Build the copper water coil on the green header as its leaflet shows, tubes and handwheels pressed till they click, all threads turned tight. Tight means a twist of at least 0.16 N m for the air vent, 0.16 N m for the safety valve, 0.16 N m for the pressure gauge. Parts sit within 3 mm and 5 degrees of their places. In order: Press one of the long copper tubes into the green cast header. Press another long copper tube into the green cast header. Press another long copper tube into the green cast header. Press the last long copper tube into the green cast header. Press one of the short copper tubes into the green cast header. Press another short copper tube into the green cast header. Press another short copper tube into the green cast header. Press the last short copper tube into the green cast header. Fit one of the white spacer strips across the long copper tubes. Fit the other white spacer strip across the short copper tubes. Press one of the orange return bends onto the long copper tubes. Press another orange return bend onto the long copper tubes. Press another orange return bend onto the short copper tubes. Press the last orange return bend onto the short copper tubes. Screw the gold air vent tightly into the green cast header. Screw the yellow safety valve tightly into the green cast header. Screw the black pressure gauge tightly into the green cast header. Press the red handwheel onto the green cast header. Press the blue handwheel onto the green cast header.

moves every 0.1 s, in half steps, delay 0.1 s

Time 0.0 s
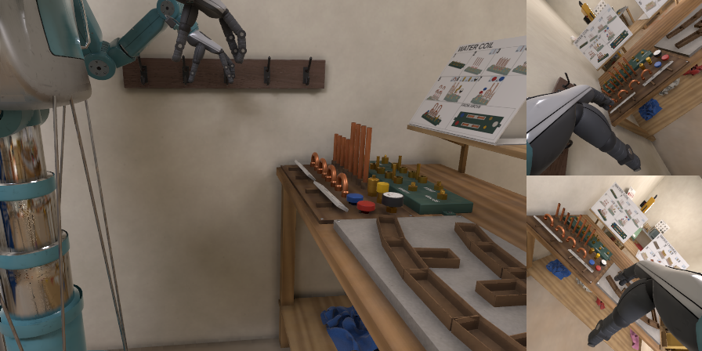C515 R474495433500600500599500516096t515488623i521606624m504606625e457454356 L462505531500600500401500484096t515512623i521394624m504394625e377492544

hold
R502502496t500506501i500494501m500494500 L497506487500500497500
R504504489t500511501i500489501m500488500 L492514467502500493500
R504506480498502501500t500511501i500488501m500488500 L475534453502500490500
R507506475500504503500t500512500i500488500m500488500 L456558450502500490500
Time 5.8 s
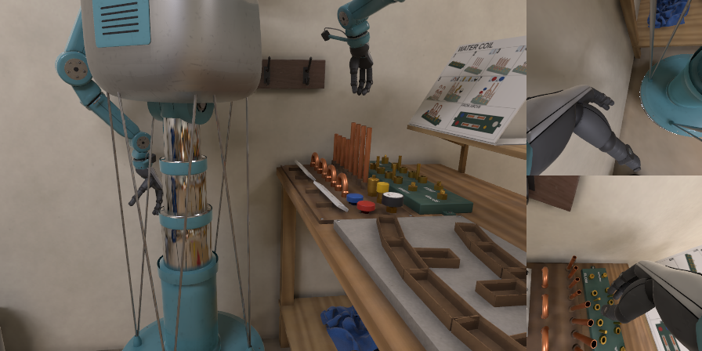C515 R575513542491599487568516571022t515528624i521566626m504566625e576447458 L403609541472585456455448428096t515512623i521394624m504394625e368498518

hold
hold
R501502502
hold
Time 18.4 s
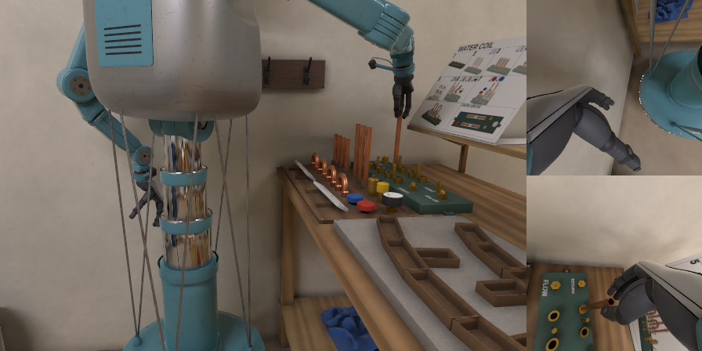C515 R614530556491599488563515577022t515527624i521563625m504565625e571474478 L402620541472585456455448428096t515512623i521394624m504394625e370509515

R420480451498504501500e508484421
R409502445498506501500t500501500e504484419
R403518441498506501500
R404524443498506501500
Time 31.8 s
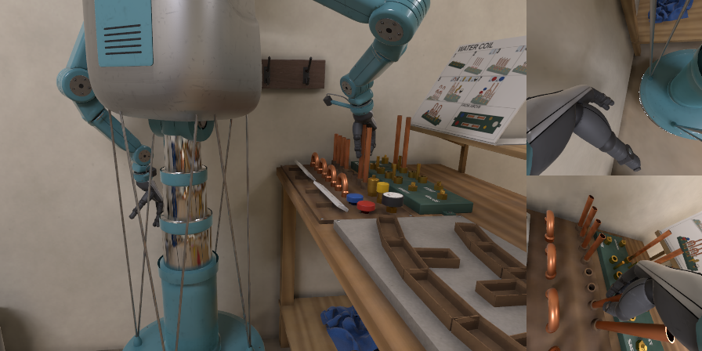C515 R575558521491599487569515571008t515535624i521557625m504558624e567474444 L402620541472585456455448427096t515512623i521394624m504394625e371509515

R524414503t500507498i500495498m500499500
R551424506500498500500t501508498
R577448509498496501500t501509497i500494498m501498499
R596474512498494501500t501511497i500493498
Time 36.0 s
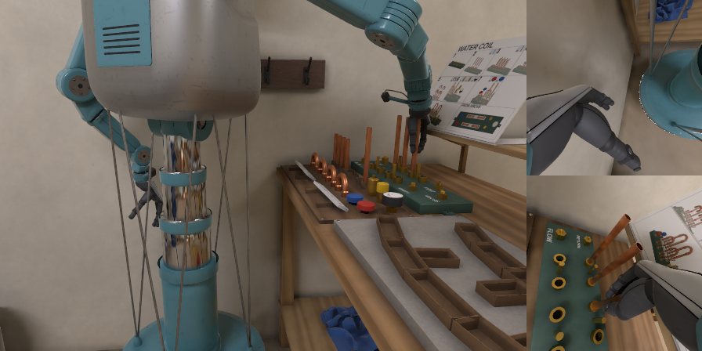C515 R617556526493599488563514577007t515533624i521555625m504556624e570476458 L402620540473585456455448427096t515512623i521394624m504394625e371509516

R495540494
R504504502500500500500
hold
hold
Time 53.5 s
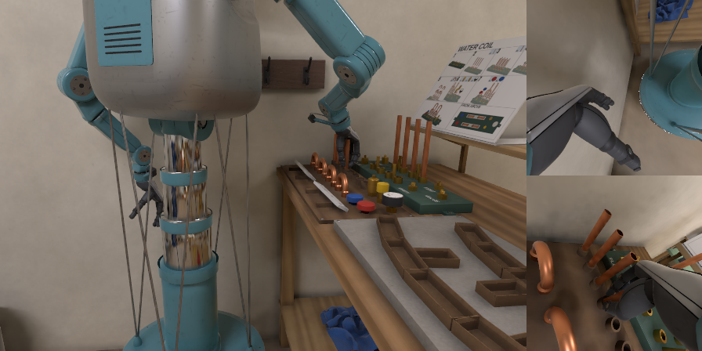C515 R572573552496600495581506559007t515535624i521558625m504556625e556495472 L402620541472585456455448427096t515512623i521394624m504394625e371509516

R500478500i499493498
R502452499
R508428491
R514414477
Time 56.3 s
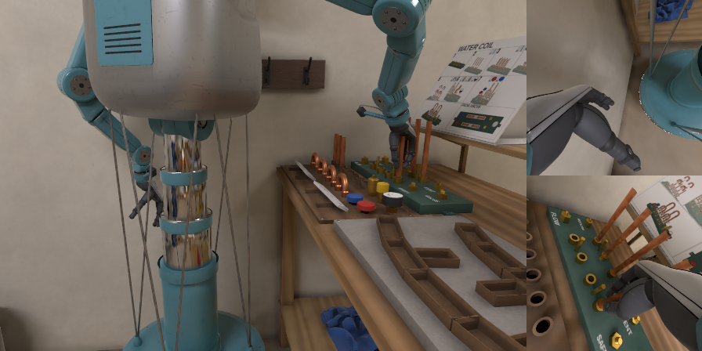C515 R600564509496600495581506559007t515535624i521557625m504556625e568470441 L402620541472585456455448427096t515512623i521394624m504394625e371509516

R500508500
hold
hold
hold
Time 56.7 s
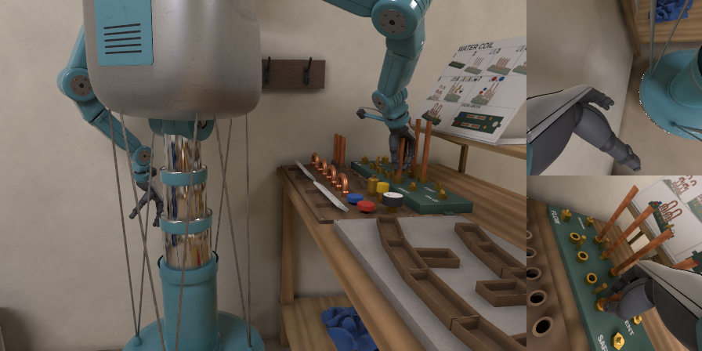C515 R600565509496600495581506559007t515535624i521557625m504556625e567471441 L402620541472585456455448427096t515512623i521394624m504394625e371509516

R500502500
R500506500
R500510500t500508498i500496499m500497499
R500510500t500503499i500499499m500499499
R500510500t500499500i500501500m500501500
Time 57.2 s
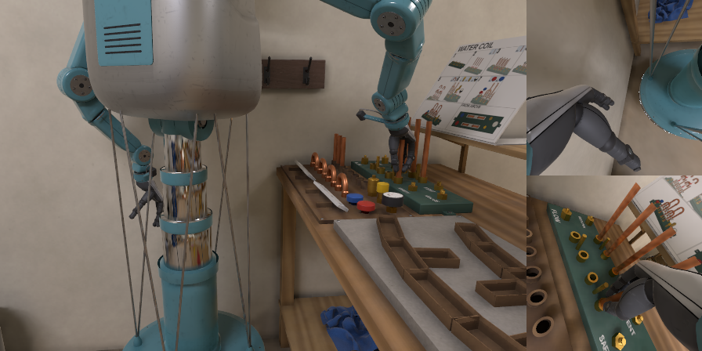C515 R600567509496600495581506559007t515535624i521558625m504556625e567472441 L402620541472585456455448427096t515512623i521394624m504394625e371509516

R500512500498500504500t500499500i500501500m500501500
R501512502494500508500t500498500i500502500m500502500
R503508503492500509500t500498500i500502500m500503500
R501510502492500509500t500495500i500505500m500507500
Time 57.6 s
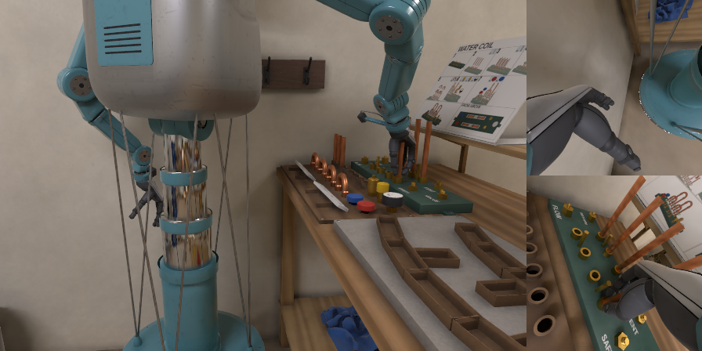C515 R600569509492599492580511558011t515532624i521559625m504558625e567473443 L402620541472585456455448427096t515512623i521394624m504394625e371509516

R500510500
R497512500
R497514500i500502500
R499516498498500501500t501499500
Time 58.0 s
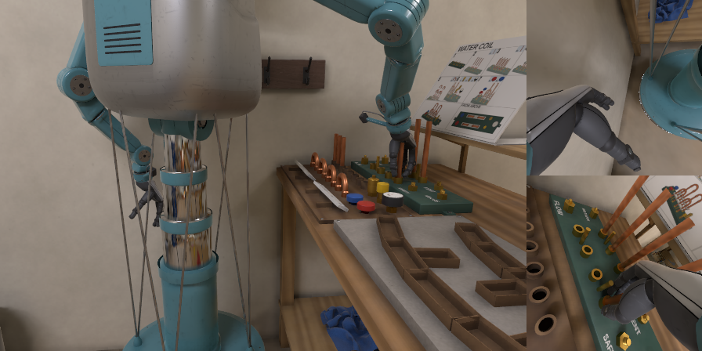C515 R600570509490599490580514558021t514528624i521564625m504564625e567474445 L402620541472585456455448427096t515512623i521394624m504394625e371509516

R497520497
R495524494
R493528492
R493530495
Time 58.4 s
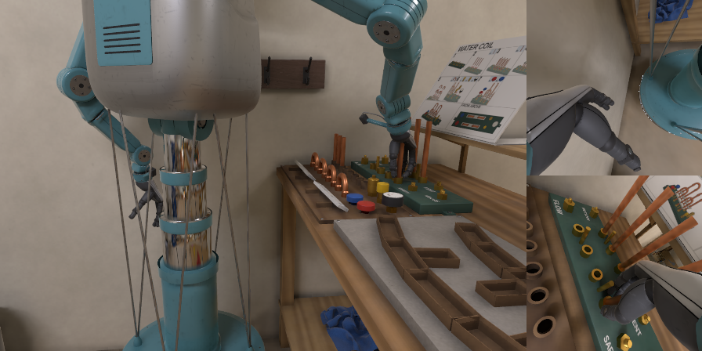C515 R600571509490599490580514558022t515528624i521565625m504565625e567475446 L402620541473585456455448427096t515512623i521394624m504394625e371509516

R492534494
R491538492
R503504500500500500500
R503502500
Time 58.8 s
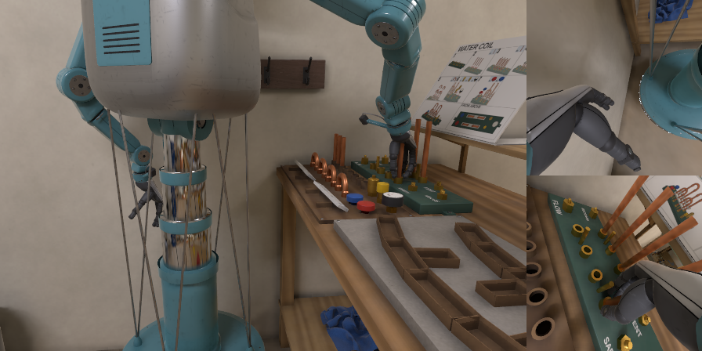C515 R601571510490599491580513558022t515527624i521565625m504565625e567476446 L402620541473585456455448427096t515512623i521394624m504394625e371509516

hold
hold
hold
hold
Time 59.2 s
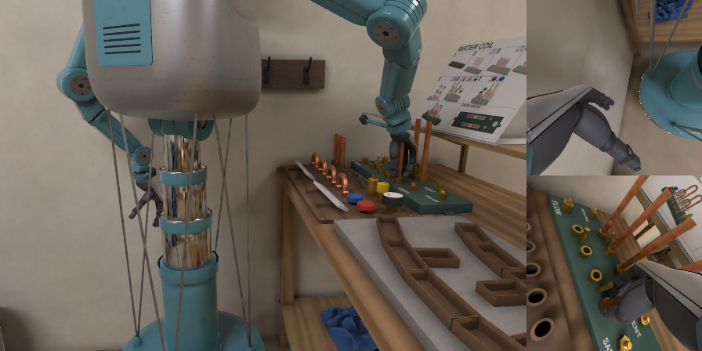C515 R601571510491599491580512558023t516527624i521565625m504565625e567475446 L402620541472585456455448427096t515512623i521394624m504394625e371509516

Ri500501500m500501500
R502502499t499500500
R502500499
R503494500
R503474500
R503448500
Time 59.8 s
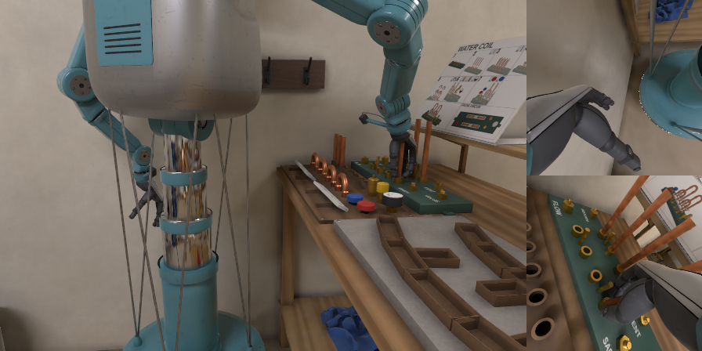C515 R601570510491599491580513558024t515527624i521566625m504565625e567475445 L402620541472585456455448427096t515512623i521394624m504394625e371509516

R503418500
R500398500
R497396503
R494408511
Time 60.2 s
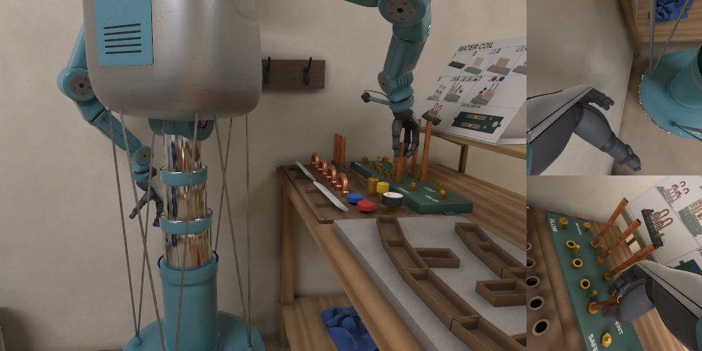C515 R601553510491599491580513558024t515527624i521566625m504565625e570465441 L402620541472585456455448427096t515512623i521394624m504394625e371509516

R482432534t500501500
R466460562500500500500
R454488583502500499500
R447506594503500497500
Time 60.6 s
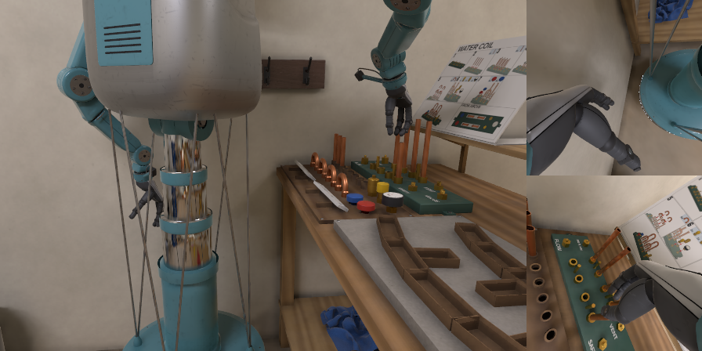C515 R596541519491599491580513558023t515527624i521566625m504565625e571460441 L402620541472585456455448427096t515512623i521394624m504394625e371509516

R445514599503500497500e495570571
R444516600503500497500
R444516600502500496500
R444518597502500496500
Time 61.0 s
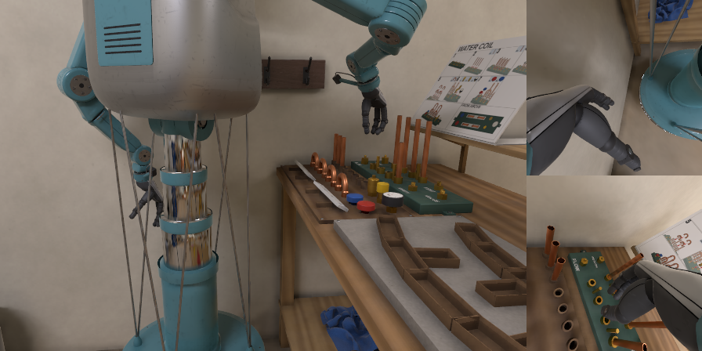C515 R584543539493599493581510558023t515528624i521566625m504565625e570474454 L402620541472585456455448427096t515512623i521394624m504394625e371509516

R447516594
R449516590503500497500
R458512574
R471508552
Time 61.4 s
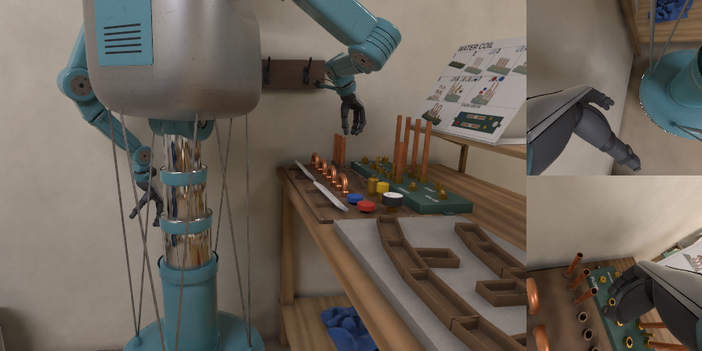C515 R573547558495600494581508558023t515528624i521566625m504565625e564486472 L402620541472585456455448427096t515512623i521394624m504394625e371509516

R486504526502500499500
hold
hold
hold
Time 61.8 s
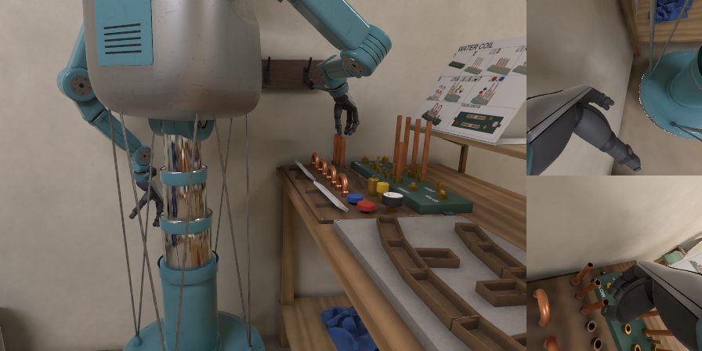C515 R571547563495600494581507558023t515528624i521566625m504565625e561489479 L402620541472585456455448427096t515512623i521394624m504394625e371509516

R500500500
R500504500
R500518500
R498538501500498497500
R498562501e485516508
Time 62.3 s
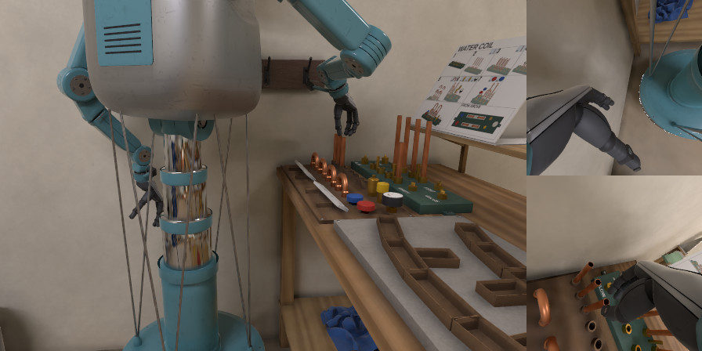C515 R571549563495600495581507558023t515528624i521566625m504565625e561489479 L402620541472585456455448427096t515512623i521394624m504394625e371509516

R498580501e480520510
R500580500e477522513
R499570498
R500550500
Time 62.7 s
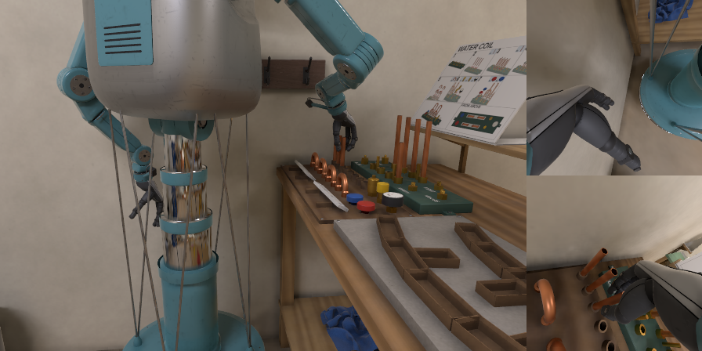C515 R571564563496600494581506559023t515528624i521566625m504566625e557493481 L402620541472585456455448427096t515512623i521394624m504394625e371509516

R502534499t500503500i500498500m500497500
R500522500t500505500i500496500m500495500
R500518500
R500510500t500504500i500496500m500495500
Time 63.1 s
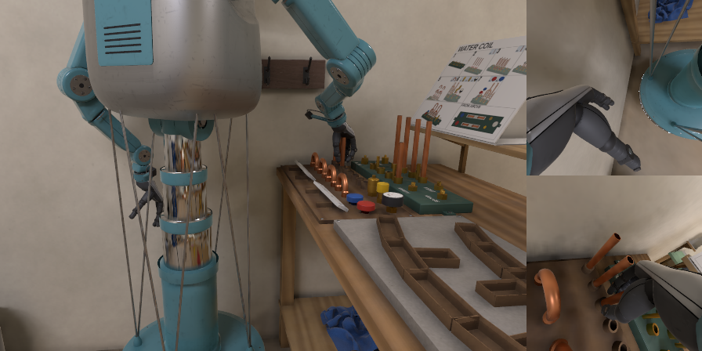C515 R571572563497600494580506559019t515530624i521564625m504563625e554496483 L402620541472585456455448427096t515512623i521394624m504394625e371509516

R500504500t500504500i500496500m500495500
Rt500504500i500496500
Rt500502500m501500500
Rt500503498m501499499
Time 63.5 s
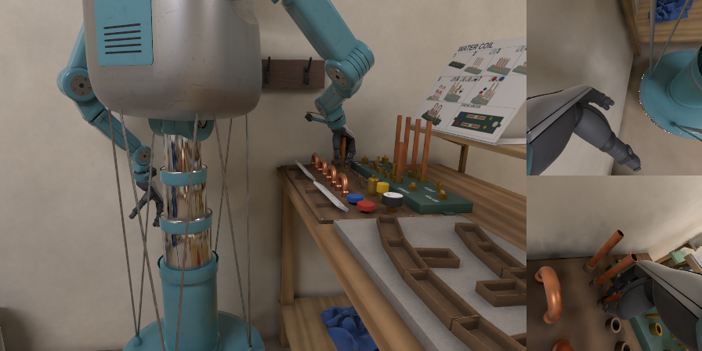C515 R571573563497600495580506559010t515534625i521559625m504558626e553496483 L402620541472585456455448427096t515512623i521394624m504394625e371509516

Rt501507497i499497498m500498498
Rt501508497i499496498m500497498
Rm500497499
hold
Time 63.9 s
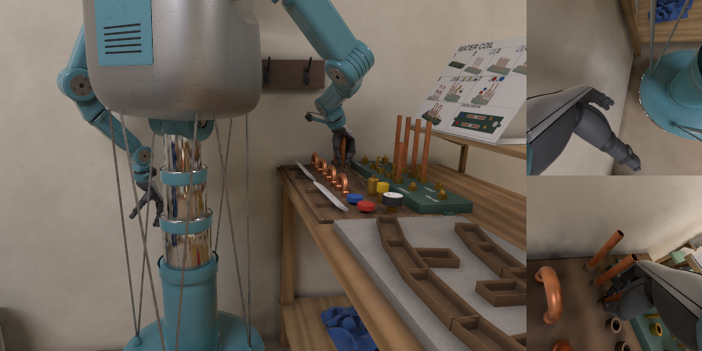C515 R571573563497600495580506559008t516535624i521559625m504558625e553496483 L402620541472585456455448427096t515512623i521394624m504394625e371509516

hold
R500478500t500507498
R502452499
R506434492
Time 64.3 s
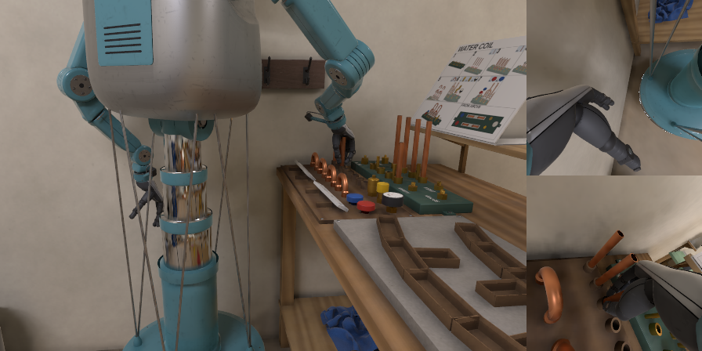C515 R570572563497600495580506559008t516535624i521559625m504558625e554496482 L402620541472585456455448428096t515512623i521394624m504394625e371509516

R513432481
R528448459e535468456
R542472439t500509498i500495499m500497499e535466440
R553492421t500510497i500494498m500496498e531466430
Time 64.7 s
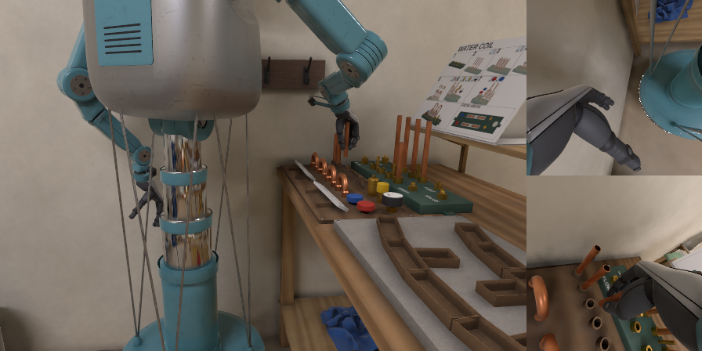C515 R573559559497600495580505559008t516535624i521559625m504558625e560491476 L402620541472585456455448428096t515512623i521394624m504394625e371509516

R559500413t500510497
R564502409t500508497i500495498
R562502410t499506498i500497499m501497499
R559506413500502500500
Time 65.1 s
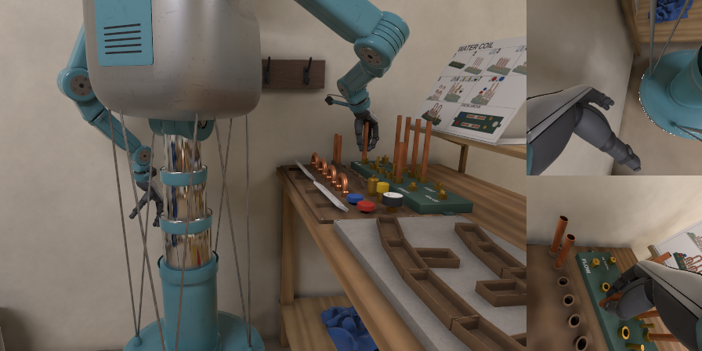C515 R586558542497600495581506559007t516536624i521558625m504557625e566483461 L402620541472585456455448427096t515512623i521394624m504394625e371509516

R555512420
R542518439m500497499
R527522461
R511516482
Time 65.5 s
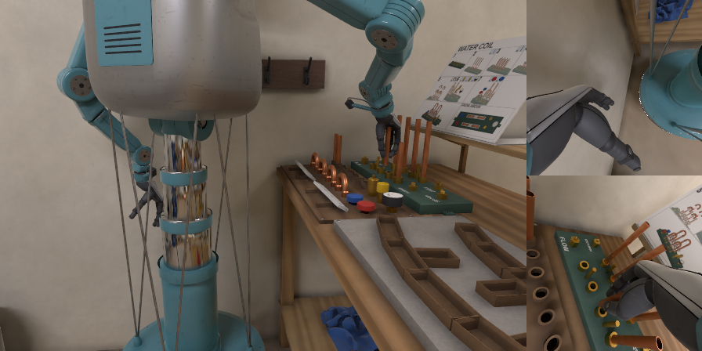C515 R597560526497600495581506558007t515536624i522558625m504558625e568477450 L402620541472585456455448427096t515512623i521394624m504394625e371509516

R503508495
Rt500507498i499496499
Rt500508498
Rm500496499
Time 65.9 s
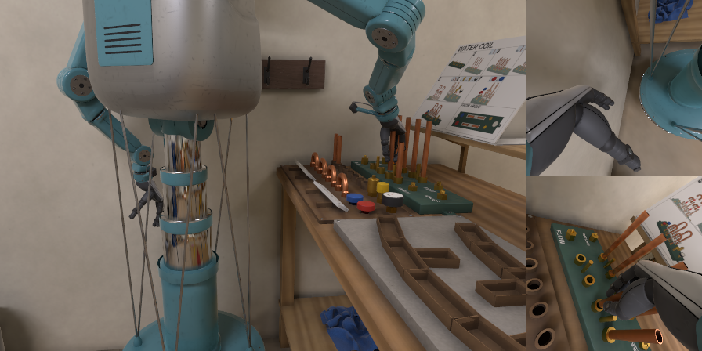C515 R598563524497600495581506558007t515536624i521558625m504558625e567477449 L402620541472585456455448427096t515512623i521394624m504394625e371509516

R500500500501500502500i500495498m500496498
R500502500500500503500
R500506497500500503500
R499508498
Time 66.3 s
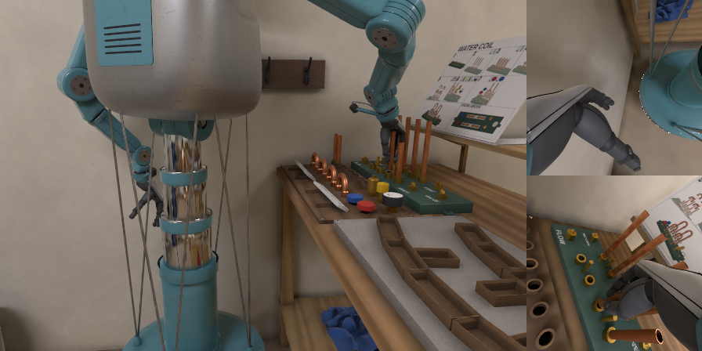C515 R598563524496600495581506558007t515536624i521558625m504557625e568477449 L402620541472585456455448427096t515512623i521394624m504394625e371509516

R499508498
R500508500
R500508500
R500506500
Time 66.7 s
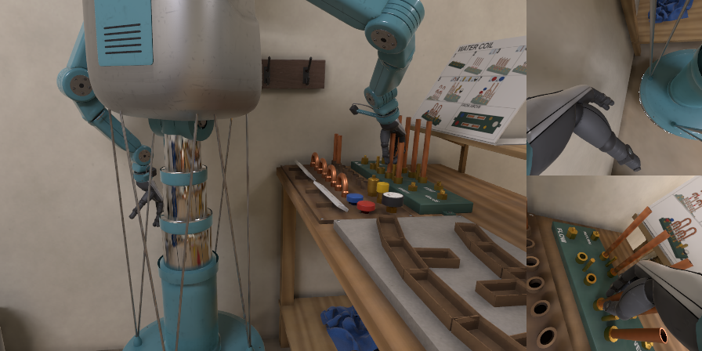C515 R598564523495600495581507558007t515536624i522558624m504557625e567477450 L402620541472585456455448427096t515512623i521394624m504394625e371509516

R500504500
hold
hold
hold
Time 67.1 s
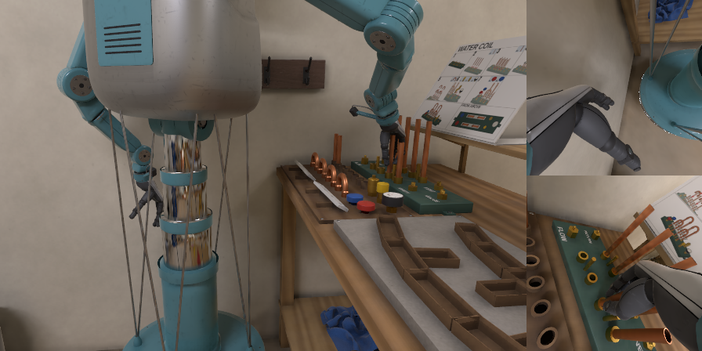C515 R598565524495600495581507558007t515536624i522558624m504557625e567478450 L402620541472585456455448427096t515512623i521394624m504394625e371509516

R500502500
R500508500
R500512500t500504499i500498500m500498500
R500512500t500499500i500499500m500499500
R501510502498500501500i500501500m500501500
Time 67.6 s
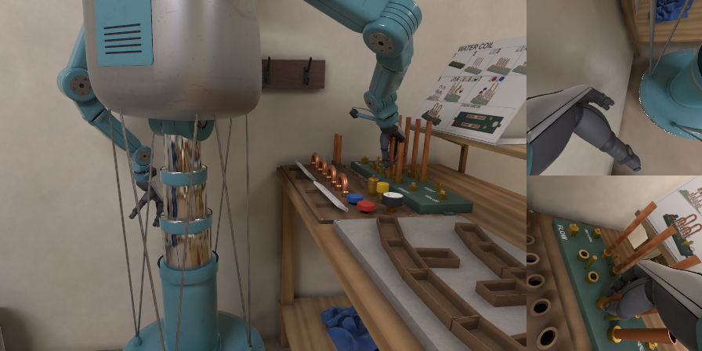C515 R598567523495600495581507558008t515535624i522558625m504558625e567479450 L402620541472585456455448427096t515512623i521394624m504394625e371509516

R501510502495500504500t500498500i500502500m500502500
R503510503492500507500t500498500i500503500m500503500
R503510503492500509500t500497500i500503500m500503500
R500510503494500508500t500497500i500503500m500504500
